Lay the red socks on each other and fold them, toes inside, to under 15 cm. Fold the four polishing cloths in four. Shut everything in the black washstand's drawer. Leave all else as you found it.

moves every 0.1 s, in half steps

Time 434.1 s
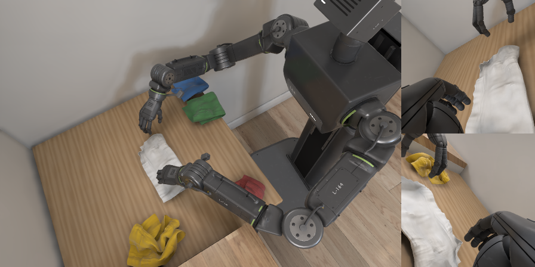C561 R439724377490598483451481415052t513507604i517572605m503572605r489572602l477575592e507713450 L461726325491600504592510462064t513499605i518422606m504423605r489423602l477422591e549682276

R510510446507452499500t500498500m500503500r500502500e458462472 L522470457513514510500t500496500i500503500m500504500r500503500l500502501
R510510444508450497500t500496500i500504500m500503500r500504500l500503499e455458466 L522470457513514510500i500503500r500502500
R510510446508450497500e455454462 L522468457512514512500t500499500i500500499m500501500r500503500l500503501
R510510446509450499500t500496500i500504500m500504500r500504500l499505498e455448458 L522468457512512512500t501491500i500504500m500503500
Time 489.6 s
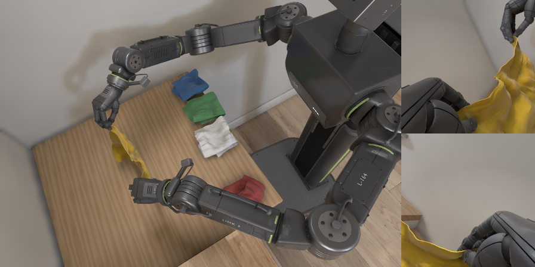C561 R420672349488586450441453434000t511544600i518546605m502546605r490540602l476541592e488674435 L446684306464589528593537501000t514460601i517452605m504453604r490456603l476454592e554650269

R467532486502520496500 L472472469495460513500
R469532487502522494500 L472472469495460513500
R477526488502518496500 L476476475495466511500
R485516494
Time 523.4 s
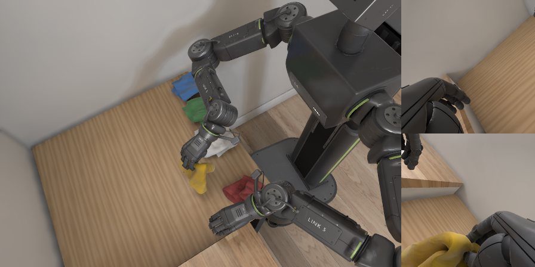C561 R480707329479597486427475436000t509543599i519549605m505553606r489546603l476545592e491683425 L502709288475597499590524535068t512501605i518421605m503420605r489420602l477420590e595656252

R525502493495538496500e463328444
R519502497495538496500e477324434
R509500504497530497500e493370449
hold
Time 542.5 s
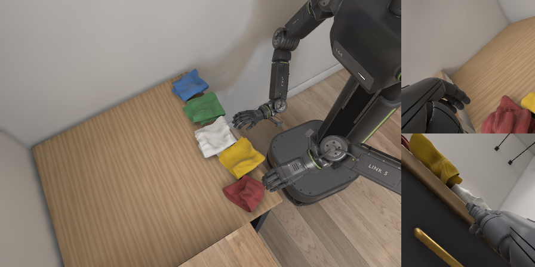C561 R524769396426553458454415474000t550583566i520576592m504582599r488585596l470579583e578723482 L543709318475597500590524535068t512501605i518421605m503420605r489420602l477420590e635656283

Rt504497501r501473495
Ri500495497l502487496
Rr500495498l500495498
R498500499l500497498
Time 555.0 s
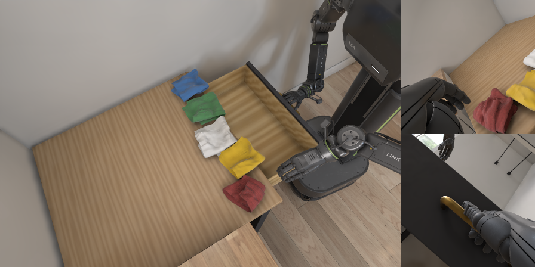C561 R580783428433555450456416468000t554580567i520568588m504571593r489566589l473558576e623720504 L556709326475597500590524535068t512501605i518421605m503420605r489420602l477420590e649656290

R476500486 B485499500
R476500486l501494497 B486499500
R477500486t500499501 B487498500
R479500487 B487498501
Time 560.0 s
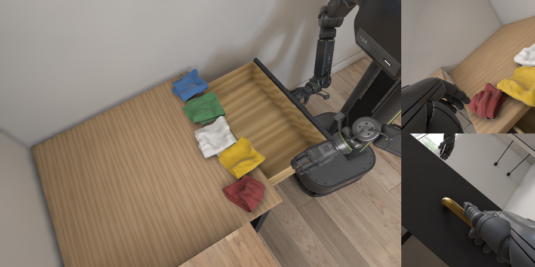C561 R591783433434555449456417467000t553580567i520568588m504571593r489566589l473558576e632720510 L567709331475597500590524535068t512501605i518421605m503420605r489420602l477420590e660656296

R534500518
Rt500500501l502494498
Rt501499500
hold
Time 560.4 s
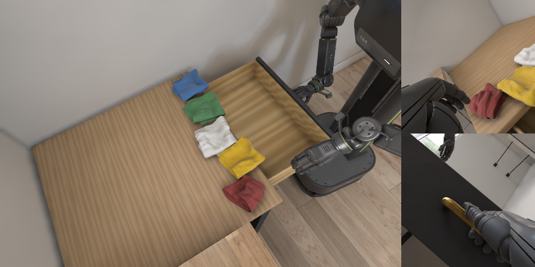C561 R593783435434555450456417467000t553581567i520568588m504571593r489566589l474558576e633720511 L567709331475597500590524535068t512501605i518421605m503420605r489420602l477420590e659656296

hold
R523500512t501499500
R534500518
R541500521l501494498
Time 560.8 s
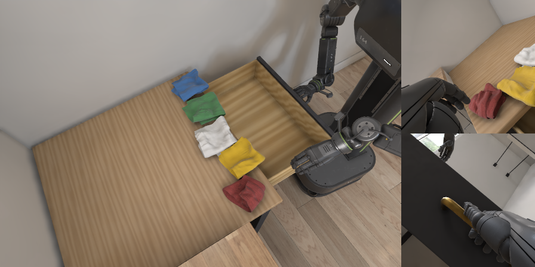C561 R595783436434555450455417467000t553581567i520568588m504571593r489566589l474558576e633719511 L567709331475597500590524535068t512501605i518421605m503420605r489420602l477420590e659656296

R543500522t501500500
R534500516
R531498515
Rt501500500
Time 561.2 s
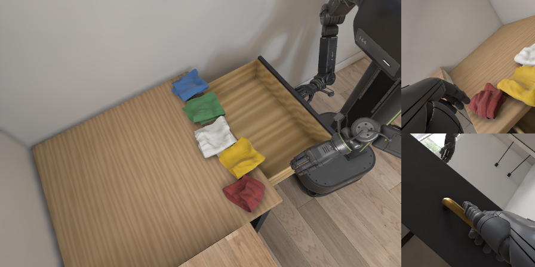C561 R596783436435556449455417466000t554581567i520568588m504571593r489566589l473560577e634719512 L566709331475597500590524535068t512501605i518421605m503420605r489420602l477420590e660656296

Rl502491496
hold
Rl502490496
Rl502490495
R520498510
R510498506l502489495
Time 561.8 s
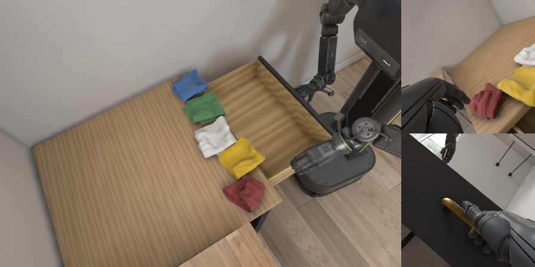C561 R596783436436557449455418465000t555580567i520568588m504571593r489566589l473560577e633718513 L566709331475597500590524535068t512501605i518421605m503420605r489420602l477420590e660656296

R504498502l502489494
R498496499
R500482500
R504466502
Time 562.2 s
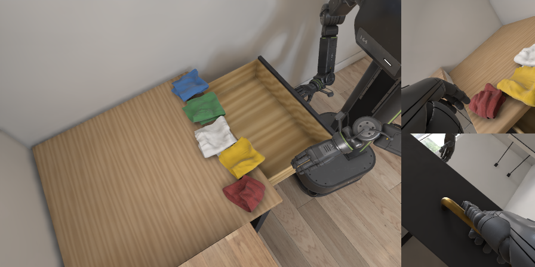C561 R595782436434556450455417467000t555580567i520568588m504571593r489566589l474554574e633719512 L567709331475597499590524535068t512501605i518421605m503420605r489420602l477420590e660656296

R506452502e516484519
R509444504l500497497
R513452505l500499497
R512470507l500498498
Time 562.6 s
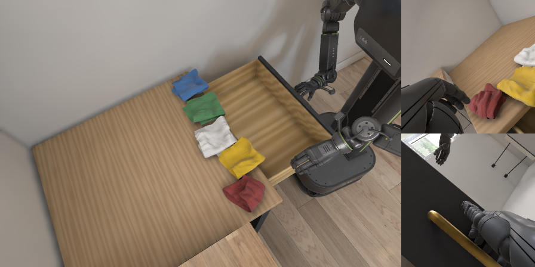C561 R595775436433555450456416468000t555580567i520568588m504571593r489566589l474550572e635716516 L567709331475597499590524535068t512501605i518421605m503420605r489420602l477420590e660656296

Rl500504502
Rl499507504
Rl499507503
hold
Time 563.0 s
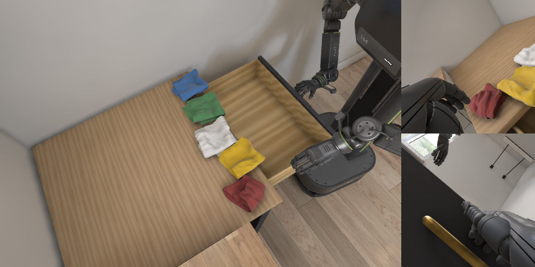C561 R595774436432554451456416469000t555580567i520568588m504571593r489566589l474556576e635716516 L567709331475597500590524535068t512501605i518421605m503420605r489420602l477420590e659656296

R504494502 L499498502t500502500i500498500m500498500r500498500l500497499
R506464502498502504500 L478502495501496498500
R507430505498504506500 L453508487500492494500t500503500i500497500m500497500r500497500l500497499
R508402506498506506500 L433512479501488492500i500497500m500497500r500497500l500498499
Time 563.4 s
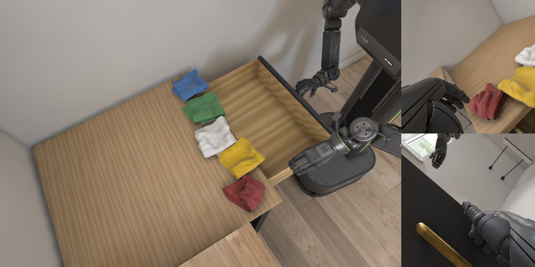C561 R596769436431553451457415470000t555580567i520568588m504571593r489566589l474557576e636714518 L564709330476597499590523537072t512503605i518418605m503419605r489418602l477418589e656656296

R507390505495508507500 L425514478499488491500t501502500i500497500m500497500r500497500l500498499
R500392500496508505500 L428516481499488491500t501502500i500498500m500497500r500497500l500498499
R493400495 L433518483499486491500t500503500i500498500m500497500r500497500l500497498
R486406492498506504500e509472525 L435520484501486492500i500498500e430498523
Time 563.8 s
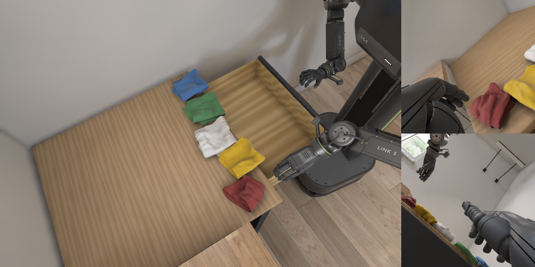C561 R596753436428551453457414472000t555580567i520568588m504571593r489566589l474557576e637708525 L553712327481598498589518543079t513507604i518415605m503415605r489414602l477416588e645656299

R479412487499506502500 L437520485501486492500t500502500i500498500m500498500r500498500l500497499
R462428482500506500500 L443520485501488492500m500498500r500498500
R443448476500506500500 L452520486499490493500t500502499i500499499m500498500r500498500
R427464472501504498500 L457520489499492493500l499498499
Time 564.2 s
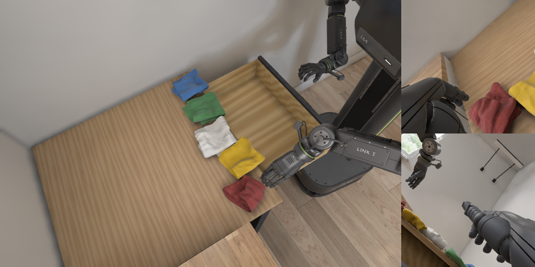C561 R590741434426551456456414474000t555580567i520568588m504571593r489566589l474557576e637705527 L543716324486599498586513549081t513509604i518414605m503412605r489412602l477414587e635657303

R421470472501504498500 L459518489499494493500t500502500i500497499m500498500r500498500
R419472471501504498500 L458518491499494493500
R416474472502504496500 L458518491499494493500
R407478474505504493500 L461520490500494496500
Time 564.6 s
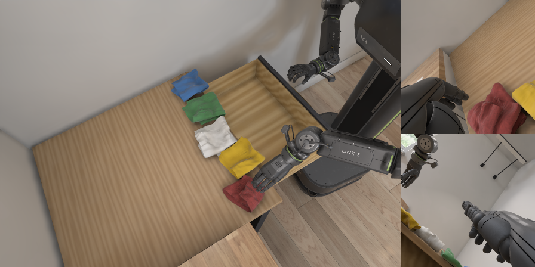C561 R577737429426552458454415474000t555580567i520568588m504571593r489566589l474557576e634709524 L536719323491600497585509552081t513510603i518412605m503411605r489410602l476412586e628658306

R397482477507502488500 L464522492500494496500
R392484479509500484500 L464522492502494496500
R387484479510500482500 L466522493502494496500
R387484481510500482500 L466522493502494496500
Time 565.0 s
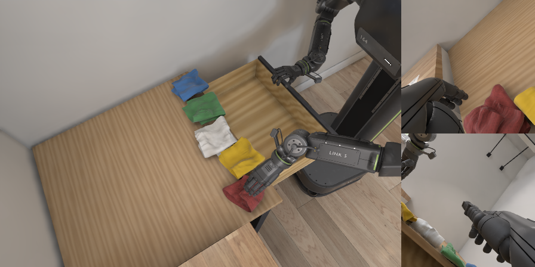C561 R560735425430560461448420471000t555580567i520568588m504571593r489566589l474557576e628714519 L530723321494600498583507555081t513510603i518412604m503411605r489410602l476412586e622660310

R387484481510500482500e411514474 L467522491500496496500e464508530
R387484481510498482500e395504476 L466520493500496496500
R391486481509500484500e390496478 L466518493502496496500
R421488487507500488500e418494483 L476514495
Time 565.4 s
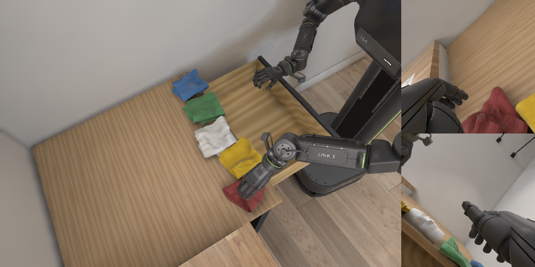C561 R542733422436568464441427467000t555580567i520568588m504571593r489566589l474557576e614715515 L525726320497600498582504557081t513510603i518412604m503411605r489410602l476412586e616662315

R455492494
hold
hold
hold
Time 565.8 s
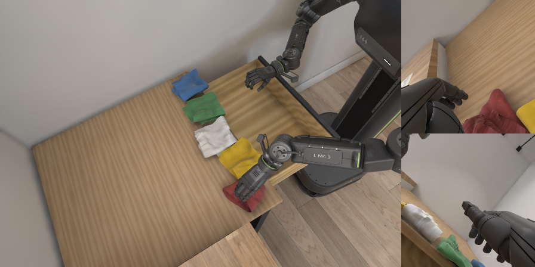C561 R537732421438571465438429465000t555580567i520568588m504571593r489566589l474557576e608714514 L523727319497600498582503558081t513510603i518412604m503411605r489410602l476412586e615662316

hold
hold
hold
Lt500501500i500498499
Lt500506498i500492497m500496498r500499499l500499500
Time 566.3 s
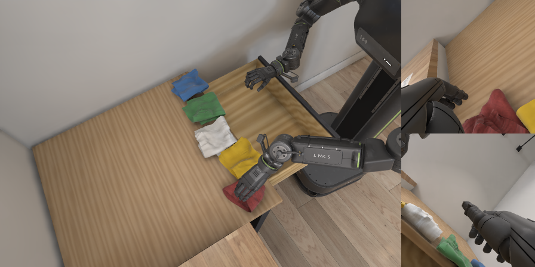C561 R536732421438571466438429465000t555580567i520568588m504571593r489566589l474557576e608714514 L523727319497600498582503557081t513511603i518412604m503411605r489410602l476412586e615662317

Lt498513493i500487493m500489494r500493496l500496497
Lt499517489i500482489m500486491r501488493l500492494
Lt500515488i500484489m500486490r500482487l498485487
Li500488490m501490492r500486490l498484485
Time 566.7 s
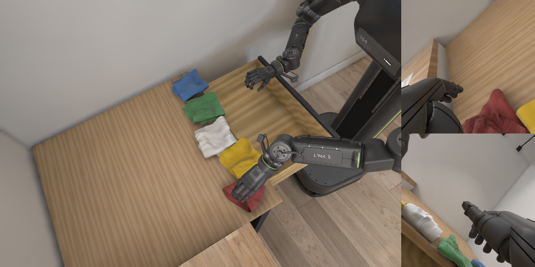C561 R536732421438571466438429465000t555580567i520568588m504571593r489566589l474557576e608715514 L523727319497600498582503558081t512529592i518396596m503396596r489395593l476403579e615662317

Li500493493m501492493r500491493
Li500494494m500495496r500496496
Li500498497r500498498l499498497
Rt501498501i500501502
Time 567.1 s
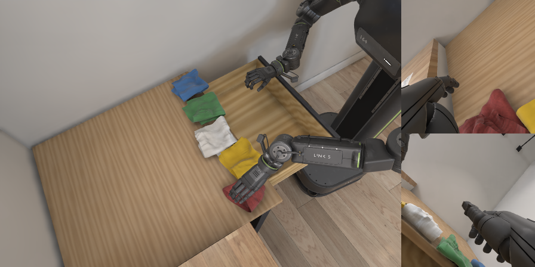C561 R536732421438571466438429465000t555580567i520568588m504571593r489566589l474557576e608715514 L523727319497600498582503558081t512531589i518389590m503389591r489389588l474395571e615662316

Rt509483512i499505510m500502503r500501501l500501501
Rt506457528i499513516m500506507r500507507l501505506
Rt484433535i498521512m500511509r500516512l502515512
Rt452426526i499515506m500516508r501518511l502528508
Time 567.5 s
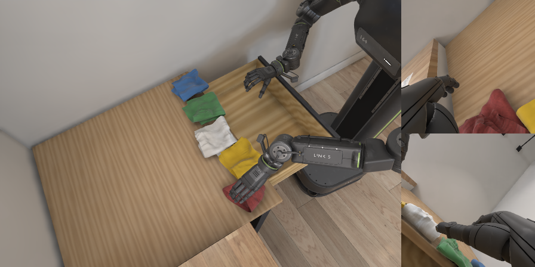C561 R536732421438571466438429465038t555532598i518586604m504580601r489577599l475568586e608715514 L523727319497600498582503558081t512531589i518390590m503389591r489389588l475397572e615662316

Rt457447512m500512505r501515506l502525503
Rt468470500
Rt489487497r500504500l501503499
Rt494495498r500503500l501500500
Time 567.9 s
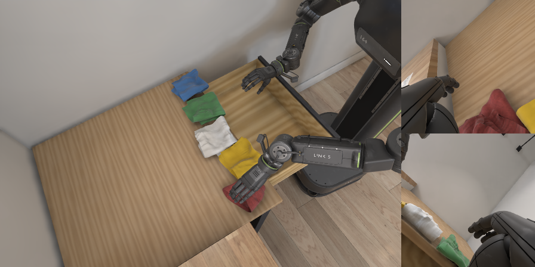C561 R536732421438571466438429465081t516492604i518589604m504589605r490588602l476586587e608714514 L523727319497600498582503557081t512531589i518390590m503389591r489389588l475397572e615662316

Rt497498499r500502500
hold
hold
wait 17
L501518498
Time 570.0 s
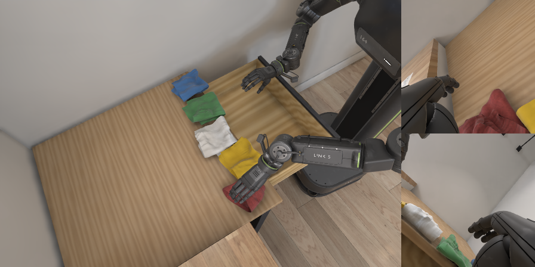C561 R536732421438571466438429465081t513490603i518589604m504589605r490590602l477587586e608715514 L523727319497600498582503558081t512531589i518390590m503389591r489389588l475397572e615662316

L500538496501500498500
L500554494
L499558493501500498500
L500554496
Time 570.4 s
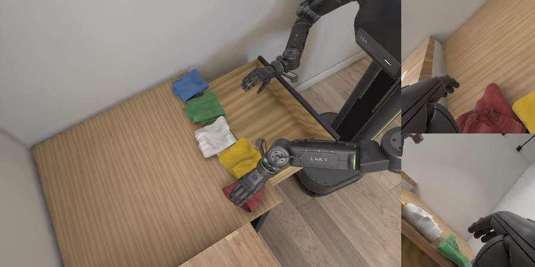C561 R536732421438571466438429465081t513490603i518589604m504589605r490590602l477587586e608715514 L523735318498600499582502557081t512531589i518390590m503389591r489389588l475397572e614666318

L501548498
L502544501
L502540501500500500500
L503540499
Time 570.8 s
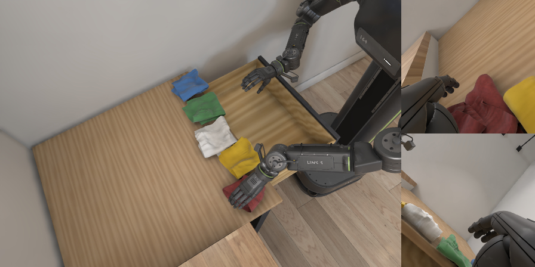C561 R536732421438571466438429465081t513490603i518589604m504589605r490590602l477587586e608714514 L522742318498600499582502557081t512531589i518390590m503389591r489389588l475397572e613671321

L502538501t500499502i500503502m500502502r500503502l500500499
L504528502t500497503i500502502m500501501r500506505l501502503
L502512501t500498502i500502502m500502502r500502502l501501502
Lt500498501i500501500m500501500r500505504l501502502
